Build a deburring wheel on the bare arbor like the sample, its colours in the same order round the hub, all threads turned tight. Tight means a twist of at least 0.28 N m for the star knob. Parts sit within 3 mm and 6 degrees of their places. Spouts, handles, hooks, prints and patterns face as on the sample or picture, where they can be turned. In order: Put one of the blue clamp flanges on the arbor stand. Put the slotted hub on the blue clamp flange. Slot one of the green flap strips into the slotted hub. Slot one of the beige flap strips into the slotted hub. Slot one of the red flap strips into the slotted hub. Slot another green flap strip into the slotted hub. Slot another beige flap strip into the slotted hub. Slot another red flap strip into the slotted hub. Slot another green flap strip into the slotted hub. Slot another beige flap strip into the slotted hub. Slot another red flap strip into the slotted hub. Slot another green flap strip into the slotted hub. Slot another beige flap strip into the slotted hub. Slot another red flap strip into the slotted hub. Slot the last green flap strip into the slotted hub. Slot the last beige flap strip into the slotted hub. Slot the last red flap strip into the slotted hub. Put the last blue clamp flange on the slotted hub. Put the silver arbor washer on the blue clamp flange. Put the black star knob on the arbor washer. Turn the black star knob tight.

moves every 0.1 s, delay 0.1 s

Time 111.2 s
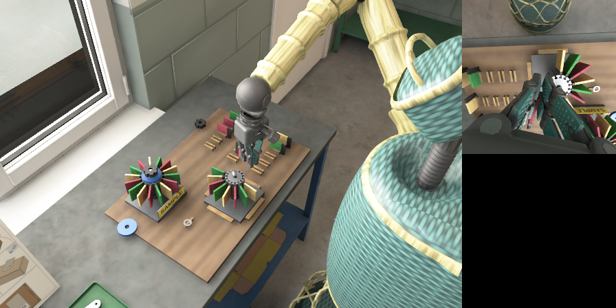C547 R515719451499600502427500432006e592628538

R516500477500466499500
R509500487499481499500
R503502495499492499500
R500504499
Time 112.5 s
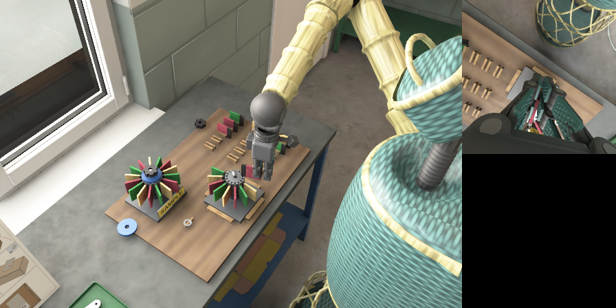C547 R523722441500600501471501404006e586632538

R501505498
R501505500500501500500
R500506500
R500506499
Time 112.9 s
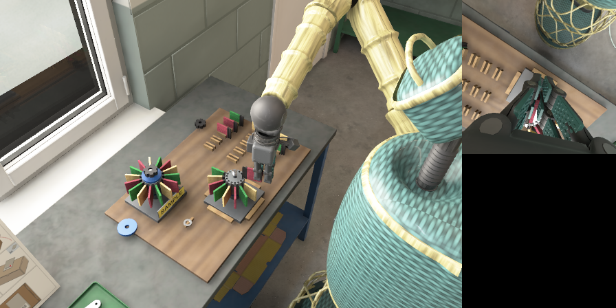C547 R523724441500600502469502405006e585632538

R500505499
hold
hold
R500501500
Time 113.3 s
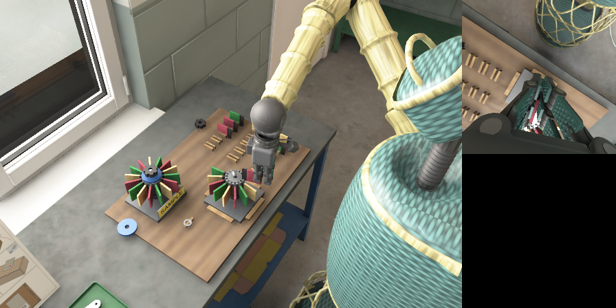C547 R523726441500600502469502405006e584632538

R500505500
R500510500e495508503
R500517500500499500500
R500520500
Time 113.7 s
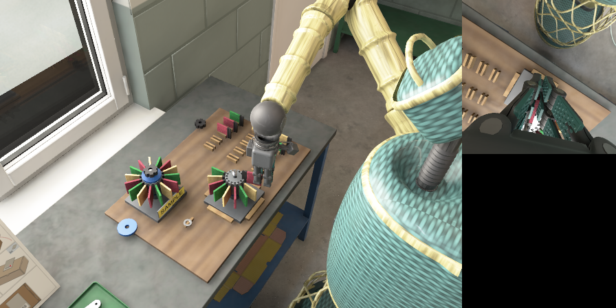C547 R523729441500600502470502405006e583634538

R500519500
R500514500
R500508500
R500504500500500500510
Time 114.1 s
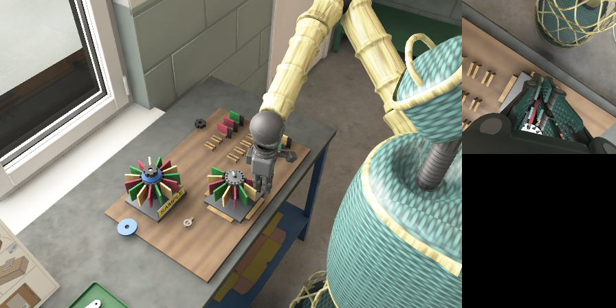C547 R523736441500600502470502405006e580637538

R500501500500500500505
hold
hold
hold
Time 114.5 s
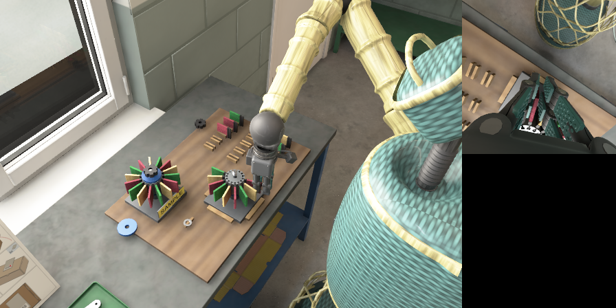C547 R523736441500600502470502405011e579637538

R500500499
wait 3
R500494500
R500487500
R500479501500501500500e510494501
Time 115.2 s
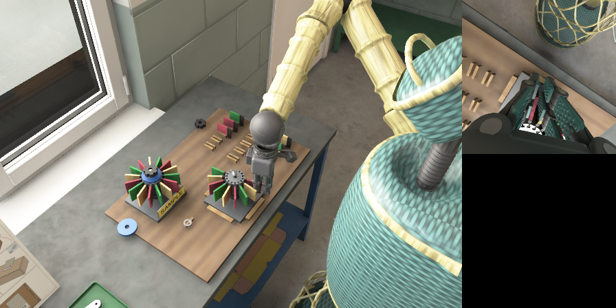C547 R523735441500600502470502405011e580637538

R501475503500505500500e514492502
R502481510500517500500e520490503
R503492518500530500500e524490504
R504499526500541500500e529490505
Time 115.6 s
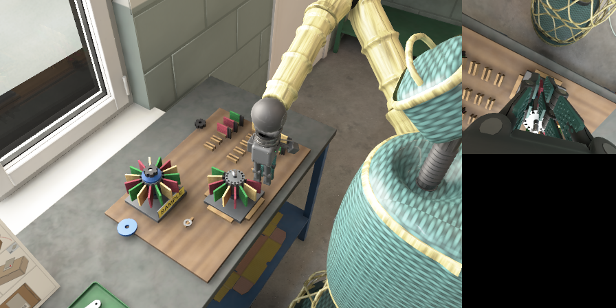C547 R524727444500600502454501411011e586633539

R504502531500548500504e532490505
R505504532500552501500e532491504
R505506532501553500500e530491503
R505508532501553500500e528492502
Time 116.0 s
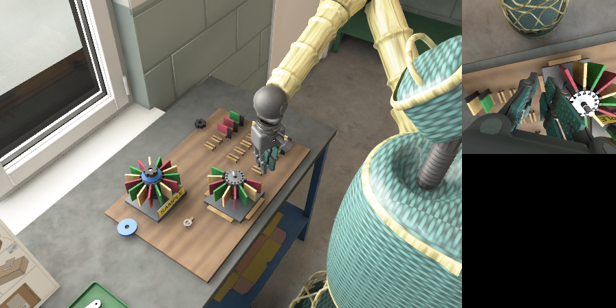C547 R526728457500600501407500463015e599630542

R505510533501553500500e526494502
R505512533501553500500e524494501
R505514532501552500500e521495501
R505514531501552500500e520495500
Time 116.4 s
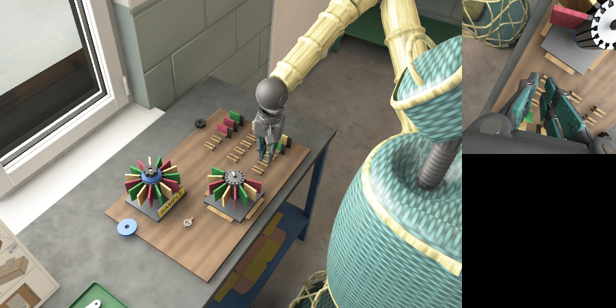C547 R528733471500600500408500540015e611627543

R505513532501553500500e519494499
R505513532500553500500e518495499
R505512532500552500500e517494498
R505510532501552500500e516493497
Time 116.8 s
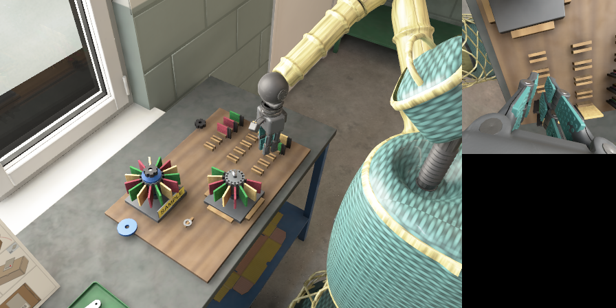C547 R530739485500600499463501593015e619626543

R505507532501552500500e514493495
R504505530501549499500e513492495
R504504527500544499500e510492495
R502502518501530500500e507493496
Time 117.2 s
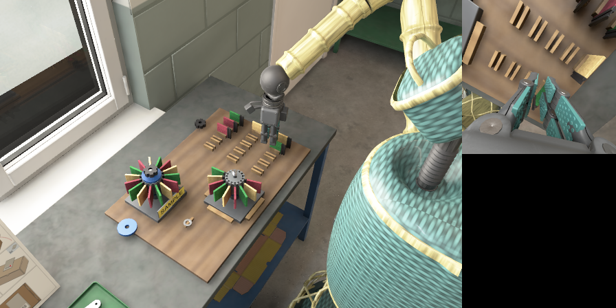C547 R532742499500600500536500593015e626623542

R502500509501516500500
R501500503501506500500
R500499501500502500500
hold
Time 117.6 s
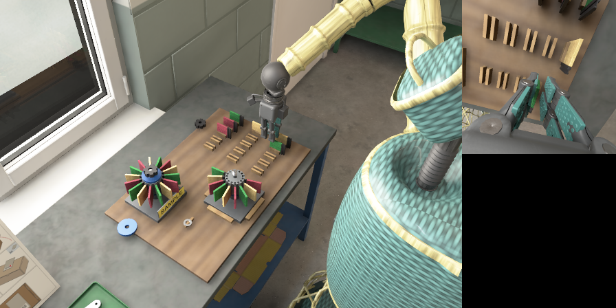C547 R533742503500600500556500583015e628621541

hold
R500504499501500500500
R500508499
R500515499501500500500
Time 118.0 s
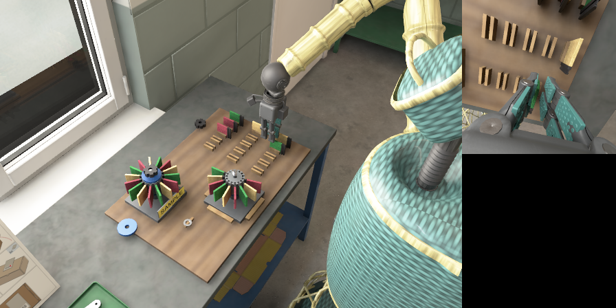C547 R533743503500600500556500583015e628621540

R500520499
R500518499
R500511500e495506504
R500504500
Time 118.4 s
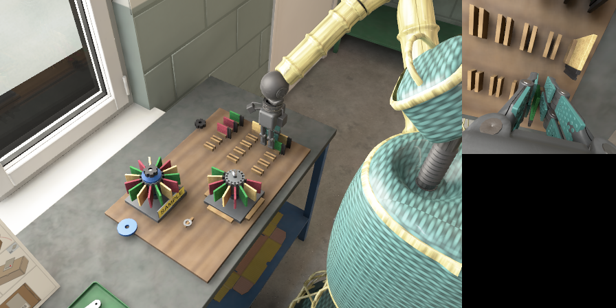C547 R533750503500600501556499583015e623622541

hold
hold
R500500500500500500485
R500500500
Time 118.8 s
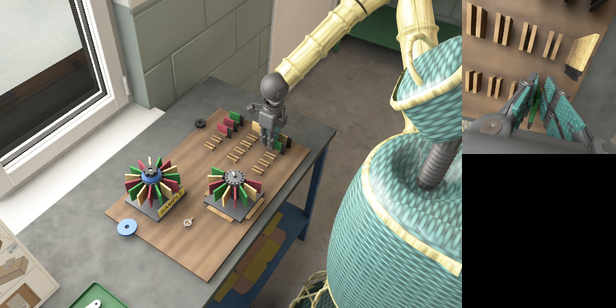C547 R533751503500600501556499583015e622623541

hold
hold
hold
hold
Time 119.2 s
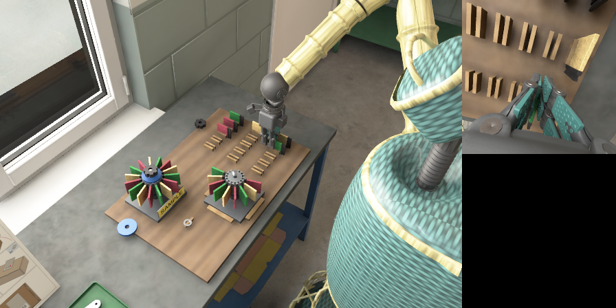C547 R533751503500600501556499583006e623623541

hold
hold
R500492500
R500482499500499500500
R499467496500494500500e519493496
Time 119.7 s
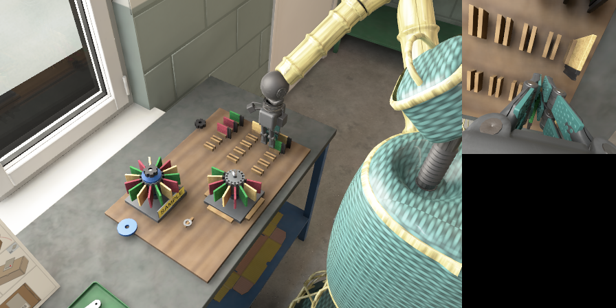C547 R533749503500600501556500583006e623623541

R498454493500485500500e523493496
R497448486500470500500e521495497
R496449479500456500500e514499499
R495460474501448499500e504504503
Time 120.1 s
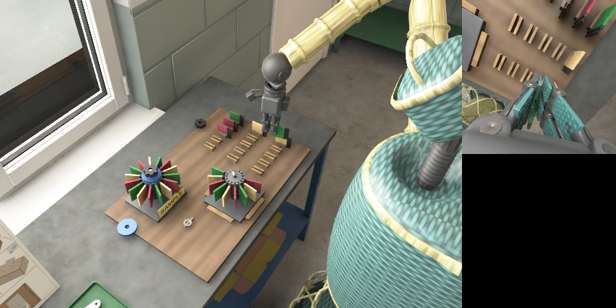C547 R532729498499600501527499596006e632620540

R495472473501445499500e495508506
R495486473500444499500e488511508
R495496473499443499500e483512509
R494501473499443500500e479513508
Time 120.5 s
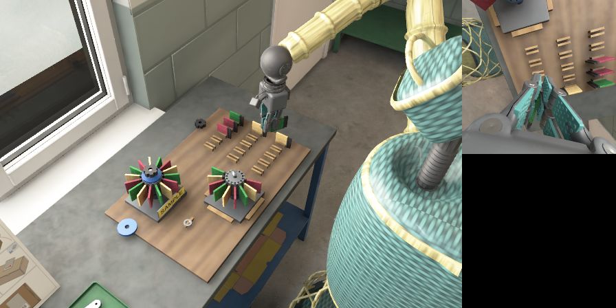C547 R530719487499600502449498586006e631622541

R494501473500444500500e478512508
R495500473500444500500e477512507
R495500472500444500500e476512506
R495500473500444499500e475512505
